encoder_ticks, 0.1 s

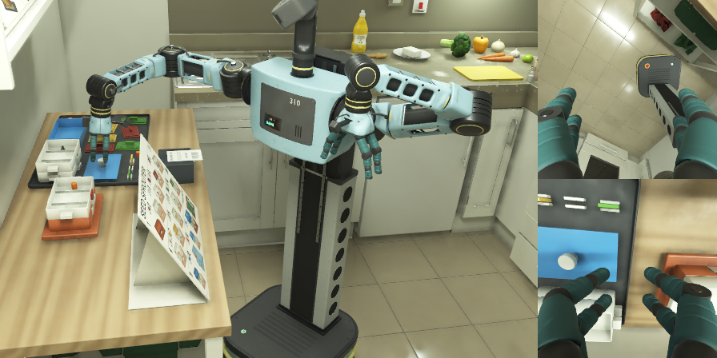R joints 76 92 -77 102 -95 83 138, 420 -498 115, 11 -7 -99, 60 80 1, 38, tips 18 -27 131, 19 27 131, -19 27 131, -19 -27 131. L joints 34 110 7 132 -47 107 -51, 260 309 325, 0 0 -100, -8 -100 0, 112, tips 19 66 131, 19 -66 131, -19 -66 131, -19 66 131. Torso joints 704. Base. Camera 1303 894 927, -68 -54 -49, -64 77 4
2910,3089,1167,3211,965,2991,3616,38,18,-27,131,19,27,131,-19,27,131,-19,-27,131,2435,3299,2129,3553,1510,3266,1471,112,19,66,131,19,-66,131,-19,-66,131,-19,66,131,704,0,0,2048

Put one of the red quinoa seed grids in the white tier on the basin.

2915,3239,1111,3223,1004,2934,3465,38,18,-27,131,19,27,131,-19,27,131,-19,-28,131,2433,3300,2131,3553,1510,3265,1471,112,19,66,131,19,-66,131,-19,-66,131,-19,66,131,704,0,0,2048
